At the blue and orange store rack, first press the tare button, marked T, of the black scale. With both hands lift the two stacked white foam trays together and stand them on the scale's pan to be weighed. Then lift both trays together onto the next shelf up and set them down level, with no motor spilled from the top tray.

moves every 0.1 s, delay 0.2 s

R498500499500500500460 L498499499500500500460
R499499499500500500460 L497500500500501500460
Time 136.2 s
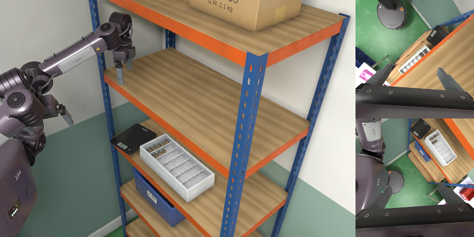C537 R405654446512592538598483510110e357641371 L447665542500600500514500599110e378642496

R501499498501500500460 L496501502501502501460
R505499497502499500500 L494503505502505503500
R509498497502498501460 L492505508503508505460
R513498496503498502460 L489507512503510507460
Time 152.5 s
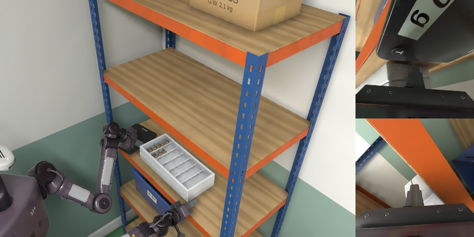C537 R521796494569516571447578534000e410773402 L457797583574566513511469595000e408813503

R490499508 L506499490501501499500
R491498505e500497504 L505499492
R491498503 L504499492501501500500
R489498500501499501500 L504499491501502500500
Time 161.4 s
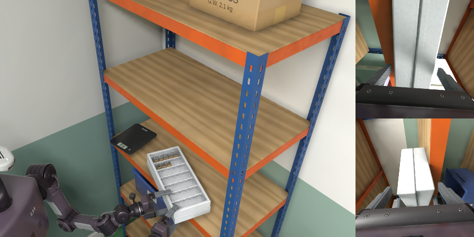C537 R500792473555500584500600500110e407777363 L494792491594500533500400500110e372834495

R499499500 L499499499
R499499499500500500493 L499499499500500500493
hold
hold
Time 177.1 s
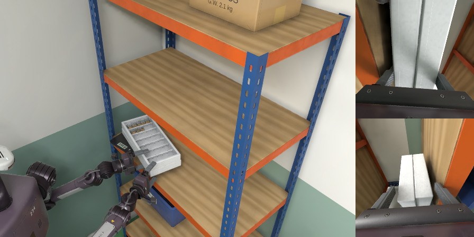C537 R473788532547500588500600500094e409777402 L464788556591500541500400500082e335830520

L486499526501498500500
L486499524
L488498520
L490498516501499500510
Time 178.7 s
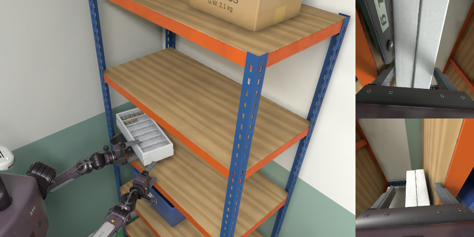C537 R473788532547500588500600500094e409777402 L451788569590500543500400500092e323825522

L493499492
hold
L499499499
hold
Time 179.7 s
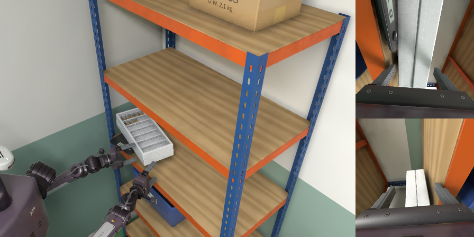C537 R473788532547500588500600500094e409777402 L447788564590500543500400500092e318824516

R498499499 L498499499
hold
hold
hold
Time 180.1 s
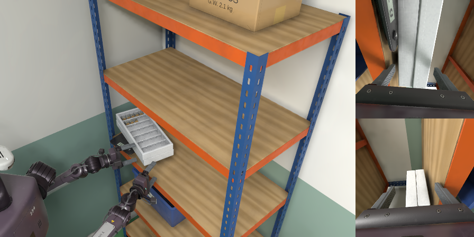C537 R473787532547500588500600500094e409777401 L447788563590500543500400500092e318824516

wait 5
L504499506
L510499513
L513499516
L513498517
L510498514
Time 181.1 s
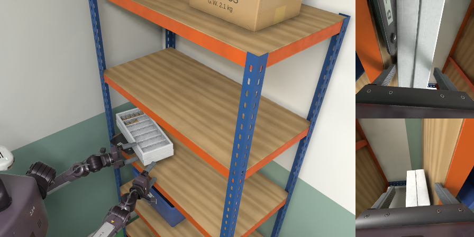C537 R473787532548500588500600500094e409777401 L449788566590500543500400500092e320825519

L506499509
L502499504
hold
hold
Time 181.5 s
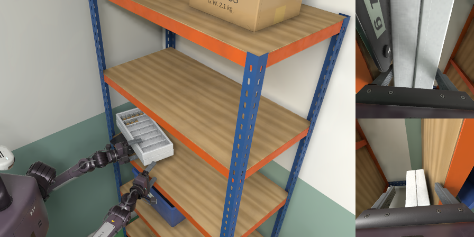C537 R473788532547500588500600500094e409777401 L454788573590500543500400500092e326825525

L499499499500500499493
hold
hold
hold
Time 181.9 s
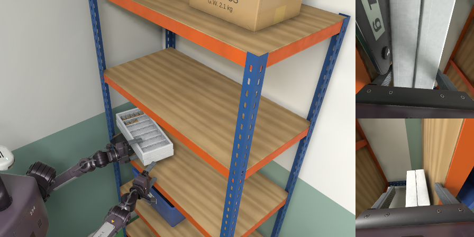C537 R473787532548500588500600500094e409777401 L455788573590500543500400500092e326825525

hold
L499498499500500500493
hold
hold
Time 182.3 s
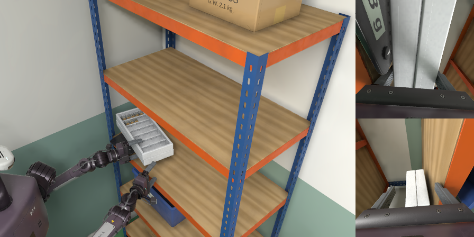C537 R473788532547500588500600500094e409777401 L455788573590500543500400500083e326825525

hold
L498498499500500500493
hold
L499499499
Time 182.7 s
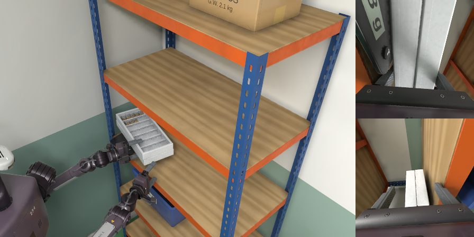C537 R473787532547500588500600500094e409777401 L455788573590500543500400500082e326825525

L499499499
hold
hold
hold
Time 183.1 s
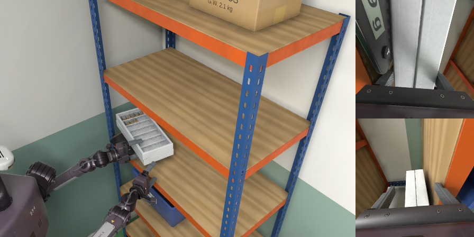C537 R473788532547500588500600500094e409777401 L455788573590500543500400500082e326825525

hold
hold
hold
hold
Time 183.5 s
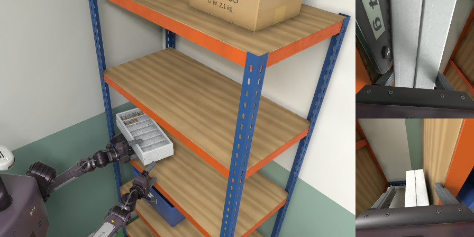C537 R473787532547500588500600500094e409777401 L455788573590500543500400500082e326825525

hold
hold
hold
hold
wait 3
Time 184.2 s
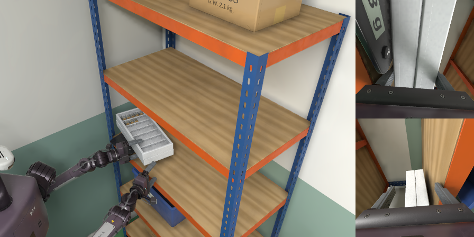C537 R473788532547500588500600500094e409777401 L455788573590500543500400500082e326825525

hold
hold
hold
hold
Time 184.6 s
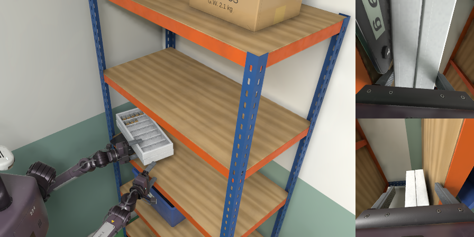C537 R473787532547500588500600500094e409777401 L455788573590500543500400500082e326825525

hold
hold
hold
hold
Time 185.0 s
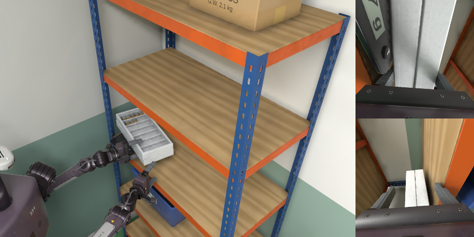C537 R473788532547500588500600500094e409777401 L455788573590500543500400500082e326825525

hold
hold
hold
hold
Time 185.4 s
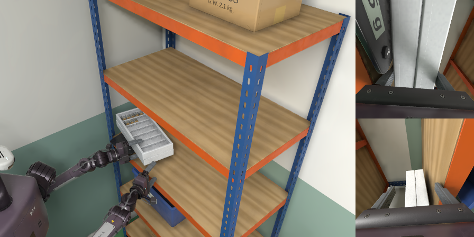C537 R473788532547500588500600500094e409777401 L455788573590500543500400500082e326825525

hold
hold
hold
hold
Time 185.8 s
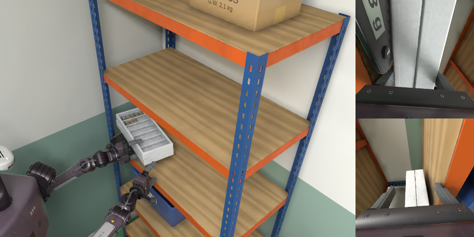C537 R473788532547500588500600500094e409777401 L455788573590500543500400500082e326825525

hold
hold
hold
hold
hold
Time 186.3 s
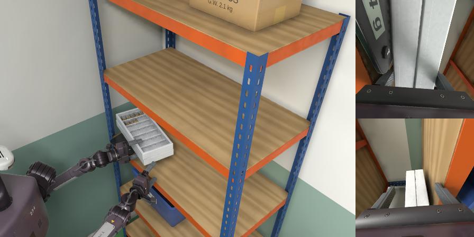C537 R473788532547500588500600500094e409777401 L455788573590500543500400500082e326825525

hold
hold
L499499498
L502499492501501500500
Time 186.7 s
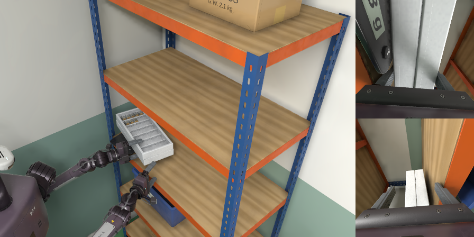C537 R473788532547500588500600500094e409777401 L455788573590500543500400500082e326825525

L506498484
L509498478500501500500
L511498474500502500500
L512498472
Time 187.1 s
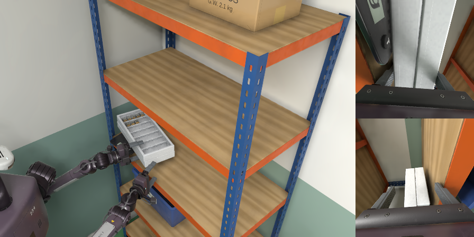C537 R473788532547500588500600500094e409777401 L457788569591500542500400500082e327826525

L512499472501502500500
L511499472
L510498474500502499500
L509498477
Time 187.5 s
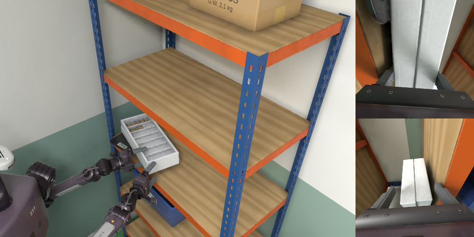C537 R473788532548500588500600500094e409777401 L463788557592500540500400500082e332829522

L508498482
L504498490501501500500
L500499496
hold
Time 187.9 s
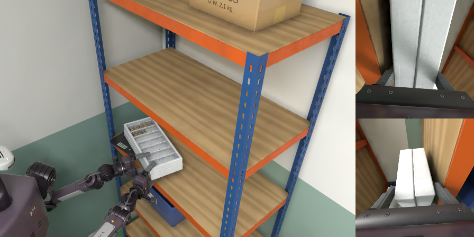C537 R473787532547500588500600500094e409777401 L467788548592500539500400501082e337831519

R498499499500500500493
hold
hold
hold
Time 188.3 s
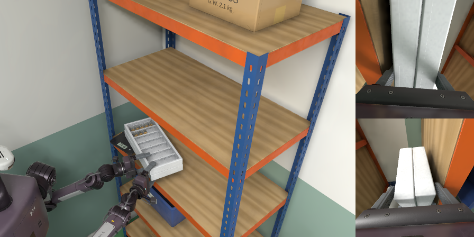C537 R473788532547500588500600500094e409777401 L467788548592500538500400500082e337831519

R499498499500500500493 L499498499
hold
R499498499500500500493
hold
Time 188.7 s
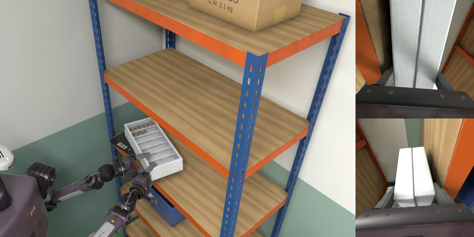C537 R473788532547500588500600500083e409777401 L467788548592500538500400500082e337831519

hold
hold
hold
hold
